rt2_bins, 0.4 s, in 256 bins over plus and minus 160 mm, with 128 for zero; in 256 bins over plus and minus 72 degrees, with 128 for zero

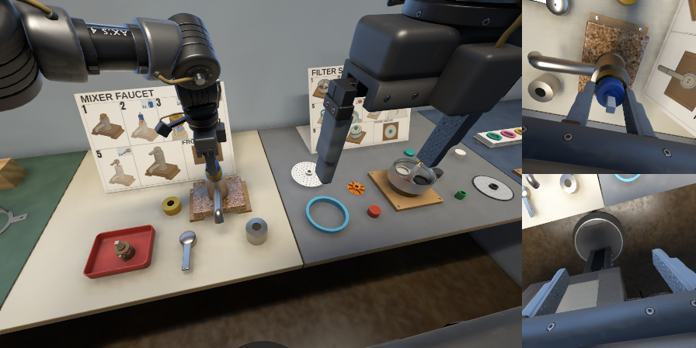R 268 -170 393, 0 0 -100, 0 -100 0, 110. L 562 25 156, 0 0 -100, 100 0 0, 37. Base. Camera 130 -16 541, 69 -14 -71, -20 -98 0

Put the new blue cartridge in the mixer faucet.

0 128 128 128 128 128 128 0 128 128 129 128 127 128 138 128 128 128
